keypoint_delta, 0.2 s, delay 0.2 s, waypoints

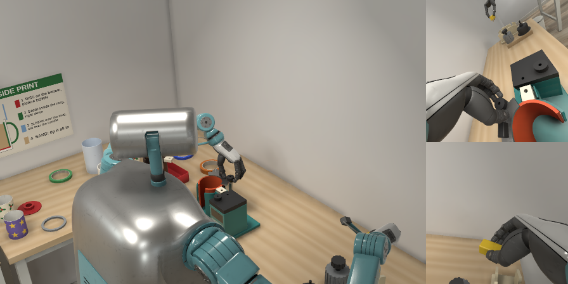R 392 929 1124, -12 75 65, 91 -17 37, 19, tips 15 29 124, 21 62 125, 4 62 125. L 11 1011 1610, -1 100 1, -90 -2 44, 30, tips 16 -24 125, 24 -69 126, 6 -69 126. Base. Camera 1172, -2 47 88, 100 5 0

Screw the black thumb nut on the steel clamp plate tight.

R500501500514497505487502494t501516495i499491498m500494498 L499500500521500485486499511t498495500i499505500m501506500 B500500500
